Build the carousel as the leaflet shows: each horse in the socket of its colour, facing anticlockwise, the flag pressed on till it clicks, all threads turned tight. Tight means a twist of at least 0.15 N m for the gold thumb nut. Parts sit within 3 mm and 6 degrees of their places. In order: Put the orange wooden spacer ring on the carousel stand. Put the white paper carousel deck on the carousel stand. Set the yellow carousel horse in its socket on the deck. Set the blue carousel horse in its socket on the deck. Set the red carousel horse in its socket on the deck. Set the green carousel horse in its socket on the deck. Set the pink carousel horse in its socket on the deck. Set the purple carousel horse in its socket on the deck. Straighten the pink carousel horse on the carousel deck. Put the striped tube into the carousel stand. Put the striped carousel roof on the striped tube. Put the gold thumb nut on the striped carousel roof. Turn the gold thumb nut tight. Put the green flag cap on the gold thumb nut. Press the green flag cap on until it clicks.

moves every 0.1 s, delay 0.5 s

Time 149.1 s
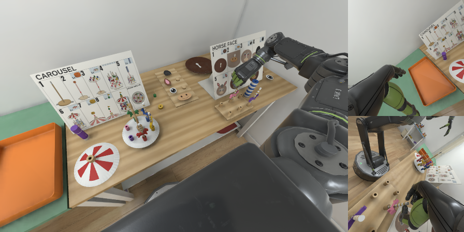C554 R583614381491599514416500445004t518533606i518559608m506543574r490540566l479539559e604555320 L357549247500600500547500412096t515512623i521394624m504394625r487393622l472396602e380555175 E471554

Rt501502498i501498498m500500499r500500499l500500499
Rt501504497i501496497m500500497r500500497l500500497
hold
Rt500504499i500495498m500500497r500500497l501501497
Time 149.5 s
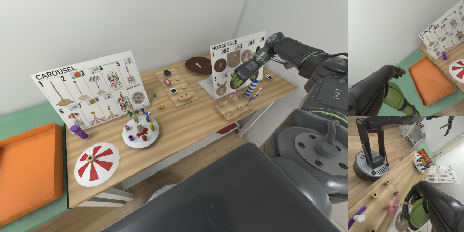C554 R583614381491599514416500445000t517534607i519555608m506543574r490540566l479539559e604555320 L357549247500600500547500412096t515512623i521394624m504394625r487393622l472396602e380555175 E471554

Rt500504499m500500497r500500497
Rm500500497r500500497l501501498
Rm500500497r500500497l500500498
hold
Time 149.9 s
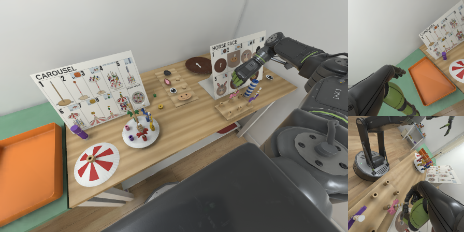C554 R583614381491599514416500445000t518535606i519554608m506544572r490540564l479539557e604555320 L357549247500600500547500412096t515512623i521394624m504394625r487393622l472396602e380555175 E471554

R500494499m500500497r500501497l500500498
R500485499
R500479500m500500497l500501498
R500478500m500501498r500501499
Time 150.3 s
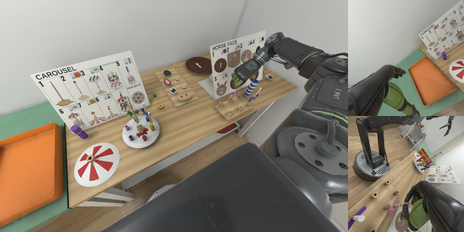C554 R583614381491599514416500445000t518535606i519554608m507544568r490540560l479541554e604555320 L357549247500600500547500412096t515512623i521394624m504394625r487393622l472396602e380555175 E471554

R500484499
R500492499
Rt500505498i501495497m500501499r499501499
R500499500
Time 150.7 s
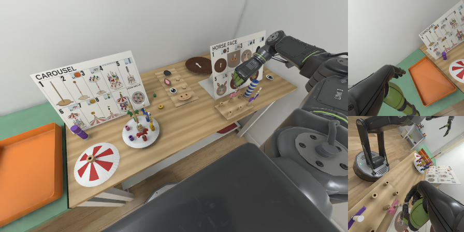C554 R583610381490599514417500445000t518535606i519554608m507544565r490541558l479541552e604554319 L357548247500600500547500412096t515512623i521394624m504394625r487393622l472396602e380555175 E471554

hold
hold
hold
R491495496500504500500
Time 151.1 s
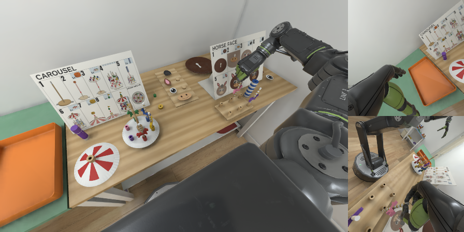C554 R583605381491599514417500445000t517535606i519554608m507545563r490542557l478541551e605553319 L357549247500600500547500412096t515512623i521394624m504394625r487393622l472396602e380555175 E471554

R480491493500508500500
R468485488500511501500
R459481485501514501500
R454479483501517501500
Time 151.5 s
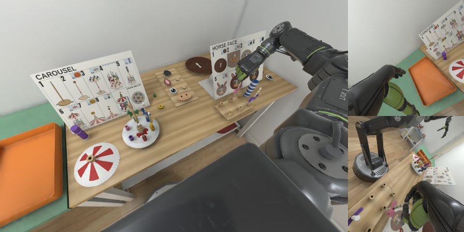C554 R583605381491599514417500445000t517535606i519554608m507546562r490542556l478541551e605553319 L357549247500600500547500412096t515512623i521394624m504394625r487393622l472396602e380555175 E471554

R452478482500518501500
R452478482500518501500
R451478483501518502500
R451478483501518502500
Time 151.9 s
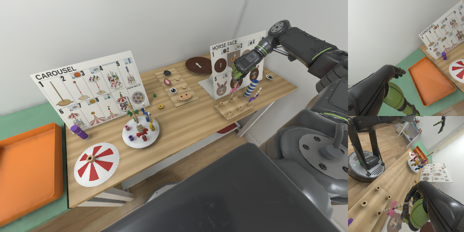C554 R570600377493599515409500459000t517535606i519554608m507546562r490542556l478541551e610552312 L357548247500600500547500412096t515512623i521394624m504394625r487393622l472396602e380555175 E471554

R452479483500517502500
R451479483500517502500
R451478483500518501500
R451478482500518501500
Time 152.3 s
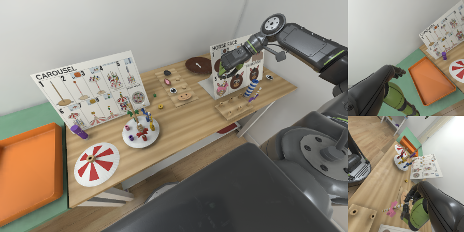C554 R552592370496598517402499481000t517535606i519554608m507546562r490542556l478541551e614552307 L357549247500600500547500412096t515512623i521394624m504394625r487393622l472396602e380555175 E471554

R451478483500519502500e480490525 Le499500500
R451479484500521502500
R449481486500522502500
R448485489500520501500
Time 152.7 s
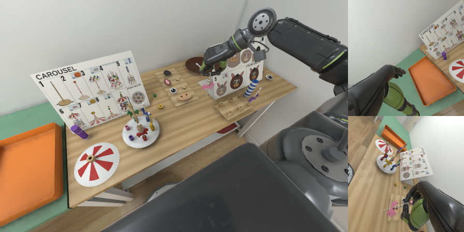C554 R529582362500598518401498510000t517535606i519554608m507546562r490542556l478541551e611551311 L357549247500600500547500412096t515512623i521394624m504394625r487393622l472396602e380555175 E471554

R447487494500517501500e448480536
R446491498500516501500
R445496501501517501500
R445498499501518501500
